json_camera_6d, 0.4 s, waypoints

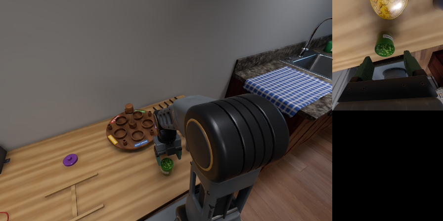R 10 190 624, 7 86 50, 95 -21 24, 74. Base. Camera 660, 0 -75 -66
{"arm": {"position": [0.010, 0.190, 0.624], "rotation": [-0.307, -0.458, 0.834, 0.949, -0.208, 0.236], "gripper": 0.074}, "base": [0.000, 0.000, 0.000]}

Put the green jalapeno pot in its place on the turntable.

{"arm": {"position": [0.005, 0.213, 0.641], "rotation": [-0.308, -0.457, 0.834, 0.949, -0.208, 0.236], "gripper": 0.074}, "base": [0.000, 0.000, 0.000]}
